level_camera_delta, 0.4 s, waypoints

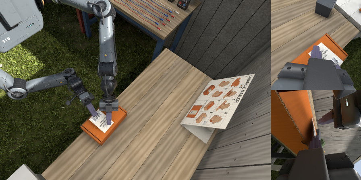R -129 920 304, 57 17 -80, 14 -98 -10, 0. L -46 901 257, 3 71 -71, -100 0 -4, 0. Base. Camera 1025, 9 89 45, 99 -10 0

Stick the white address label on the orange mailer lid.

R500508502500500500499 L495529495500500500500 B500500500
